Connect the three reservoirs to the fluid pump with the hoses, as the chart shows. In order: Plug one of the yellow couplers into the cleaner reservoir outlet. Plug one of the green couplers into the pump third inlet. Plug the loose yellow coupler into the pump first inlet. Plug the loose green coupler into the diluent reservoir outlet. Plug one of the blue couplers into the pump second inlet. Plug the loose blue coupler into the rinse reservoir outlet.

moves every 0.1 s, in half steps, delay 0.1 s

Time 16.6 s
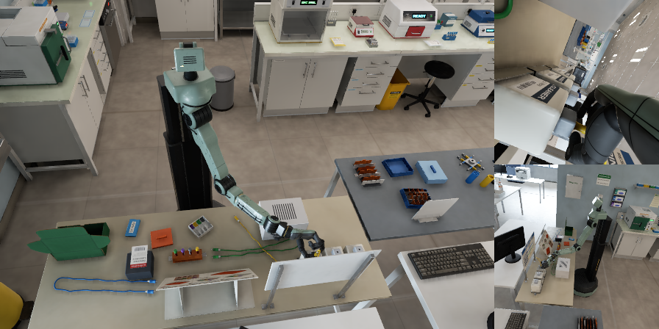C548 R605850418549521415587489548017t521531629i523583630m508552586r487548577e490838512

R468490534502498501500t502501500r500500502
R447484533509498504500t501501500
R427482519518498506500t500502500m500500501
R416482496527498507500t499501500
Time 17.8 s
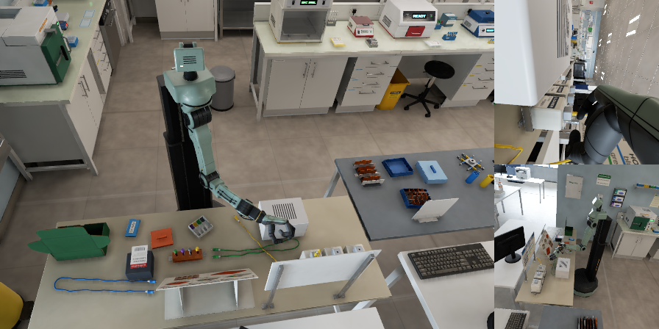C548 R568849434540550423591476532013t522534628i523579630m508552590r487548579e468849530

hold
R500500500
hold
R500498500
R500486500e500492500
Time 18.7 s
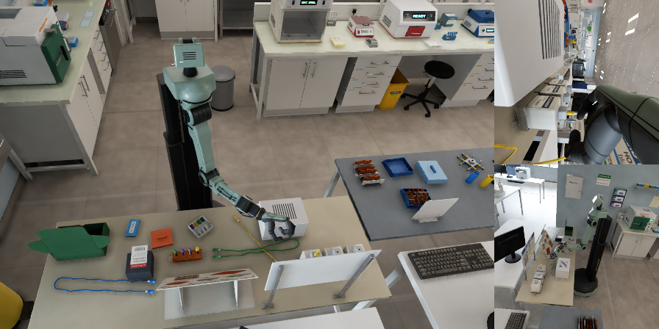C548 R567842435540550423592475532013t522534628i523579630m508552590r487548579e467845531

R500456500e500460500
R500462500e499460502
R500462500e499460502
R500460500e499460502
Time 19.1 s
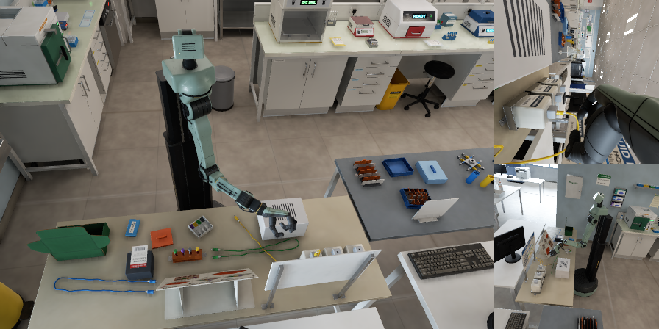C548 R567832435540550424592475532013t522534628i523579630m508552590r487548579e467836530

R500460500e499460502
R500460500e499460502
R500464500e499460502
R500474500e496462505
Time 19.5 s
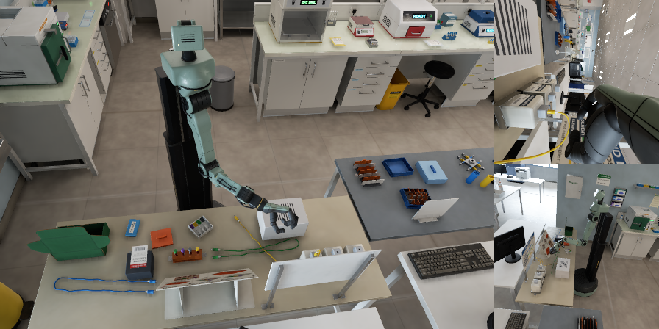C548 R567823435540550424592475532013t522534628i523579630m508552590r487548579e467826531

R500488500
hold
hold
hold
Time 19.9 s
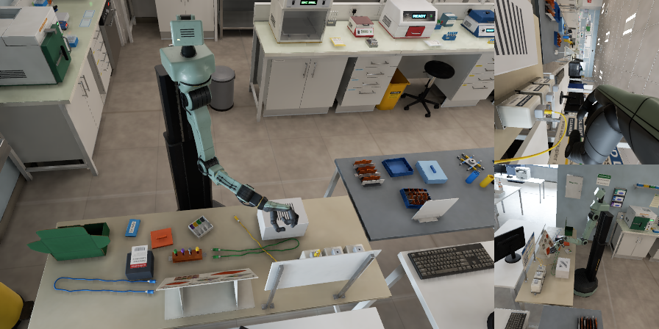C548 R567821435540550424592475532013t522534628i523579630m508552590r487548579e467822531

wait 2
B500500502
B500500507
B500500513
B500500518
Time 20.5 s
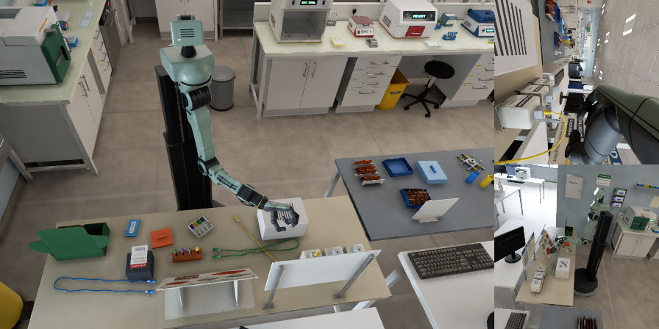C548 R568820436541550424591475533013t522534628i523579630m508552590r487548579e467822531

B500500522
B500500527
R502500501 B500500532
B500500537
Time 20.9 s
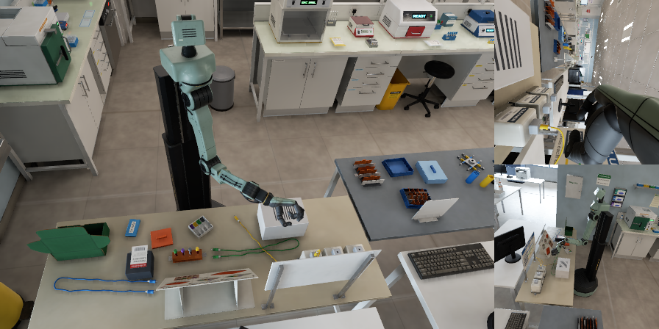C548 R577820444546550427589475539013t522534628i523579630m508552590r487548579e470822533

B500500542
B500500546
R500498503 B500500549
B500500552
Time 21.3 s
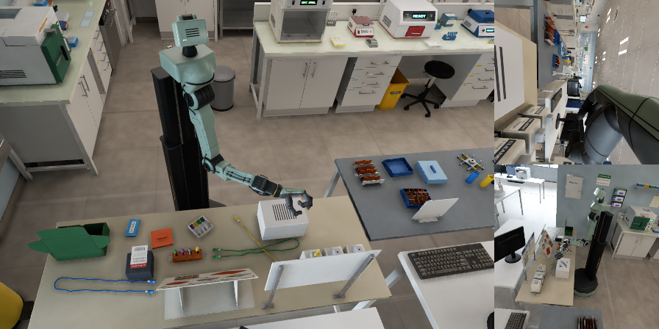C548 R591820462555550433583475550013t522534628i523579630m508552590r487548579e474822536

B500500555
B500500559
B500500561
B500500564
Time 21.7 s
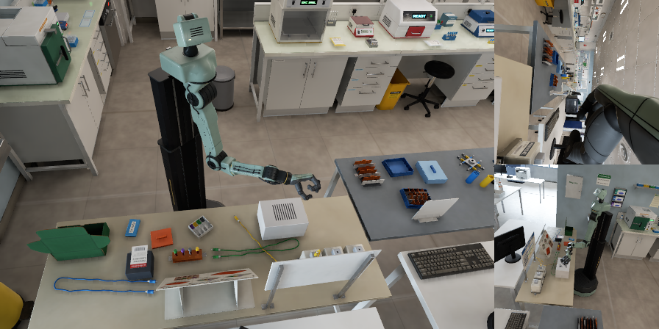C548 R607820489565550443574475563013t522534628i523579630m508552590r487548579e478822542

B500500566
B500500567
B500500568
B500500568
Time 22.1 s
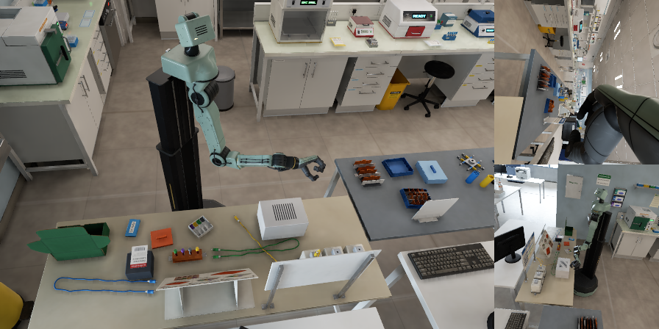C548 R619820523575550458559476577013t522534628i523579630m508552590r487548579e483822549

B500500569
B500500569
B500500568
B500500567
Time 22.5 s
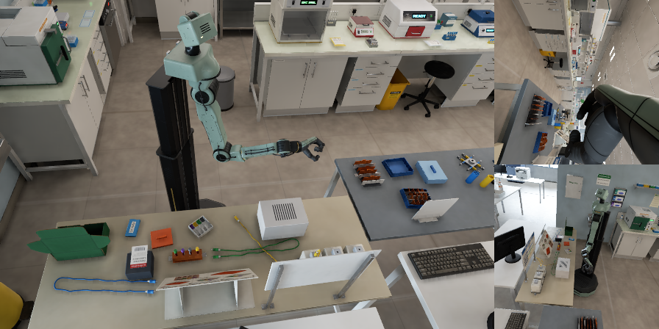C548 R624820561583550475542476588013t522534628i523579630m508552590r487548579e485822557

B500500566
B500500565
B500500563
B500500560
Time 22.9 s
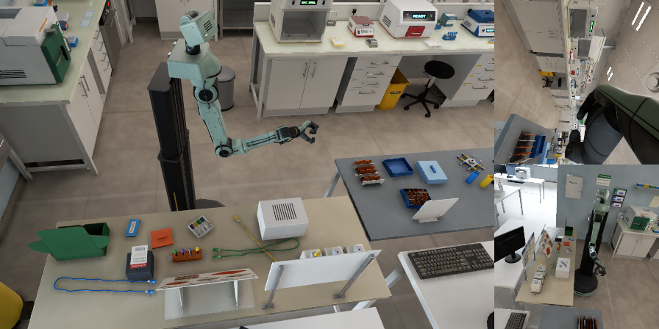C548 R621820598586550492523476594013t522534628i523579630m508552590r487548579e486822566

B500500556
B500500554
B500500551
B500500547
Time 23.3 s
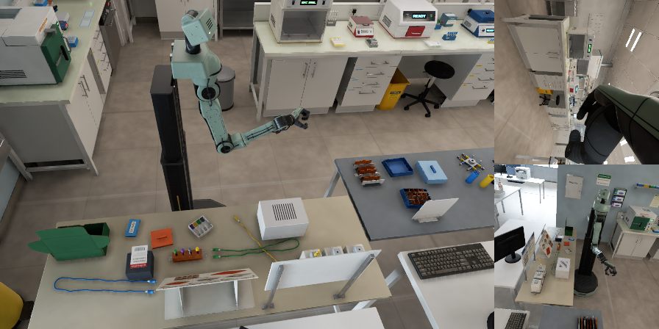C548 R613820629586550508506476597013t522534628i523579630m508552590r487548579e485822573

B500500543
B500500538
R501500498 B500500534
B500500529
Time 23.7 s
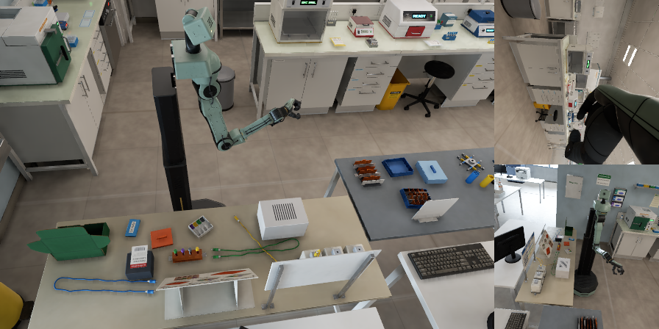C548 R602820651584550519492476597013t522534628i523579630m508552590r487548579e484822579

B500500525
B500500520
R501500498 B500500514
B500500509
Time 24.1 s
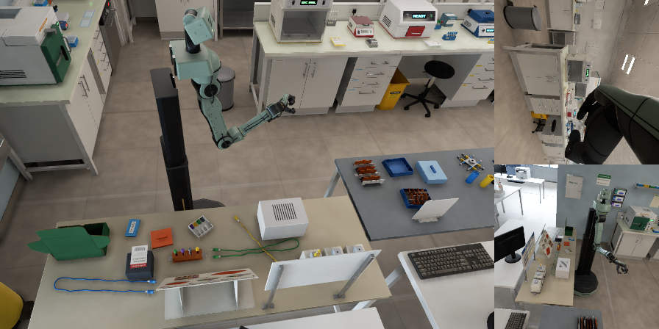C548 R595820663582550526485476596013t522534628i523579630m508552590r487548579e483822582

hold
B503500497
B511500487
B520500475
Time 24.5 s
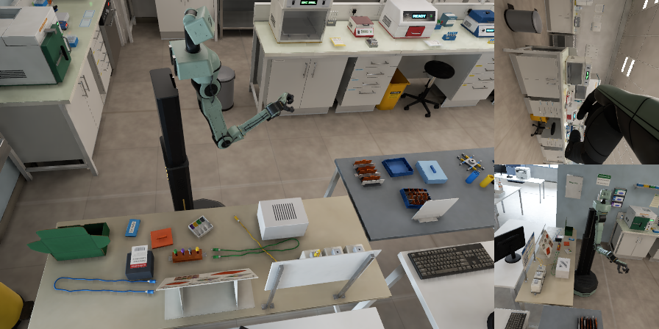C548 R594820665582550527483476596013t522534628i523579630m508552590r487548579e483822582

R508504499 B528499465
B535499456
B541498450
R501500498 B546498443
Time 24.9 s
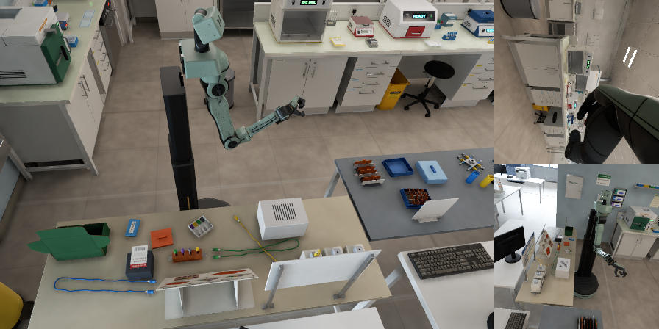C548 R615820653584550519493476597013t522534628i523579630m508552590r487548579e496822582

B549497441
R501500498500502500500 B550497439
B550497440
B548497442
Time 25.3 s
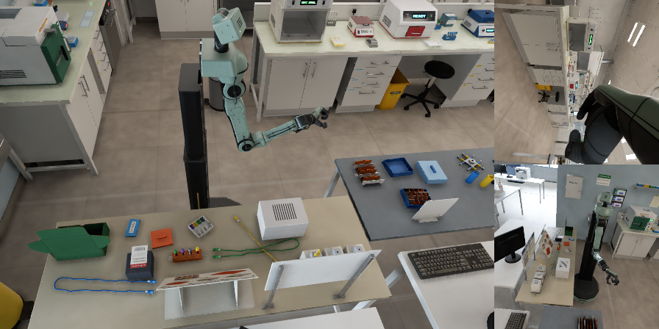C548 R649820625586550502512476596013t522534628i523579630m508552590r487548579e519822577

B545498446
B540498453
B534498459
B526499468
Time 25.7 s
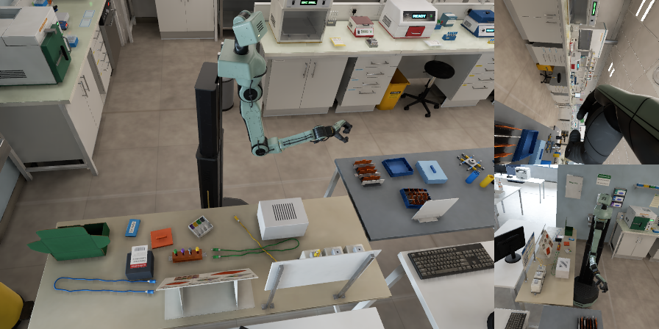C548 R676820595585550488528476593013t522534628i523579630m508552590r487548579e539822569

R496498502 B518499480
B509499490
R495498504
R495498504
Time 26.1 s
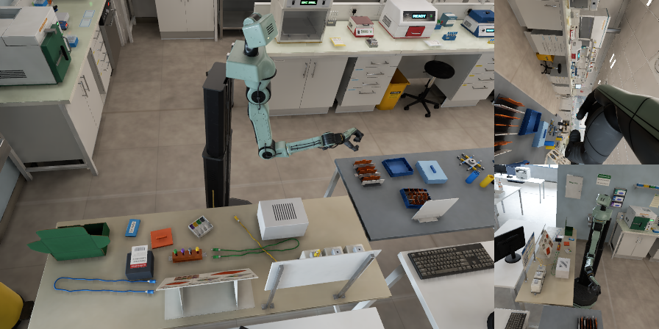C548 R686821581584551482534475591013t522534628i523579630m508552590r487548579e547822565

hold
hold
hold
R501500498500498500500
